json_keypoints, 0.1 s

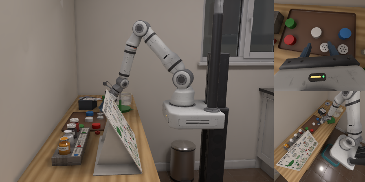R 574 -113 80, 62 18 -76, 26 -96 -1, 57. Base. Camera 389 1484 513, -3 -98 -19, -100 3 1
{"arm": {"points": [499.1, -134.4, 171.3, 563.7, -75.6, 80.4, 584.0, -149.9, 79.4]}, "base": [0.0, 0.0, 0.000]}

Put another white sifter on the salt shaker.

{"arm": {"points": [494.5, -153.6, 161.2, 560.5, -96.5, 70.3, 579.0, -171.3, 69.3]}, "base": [-0.2, 0.0, 0.000]}
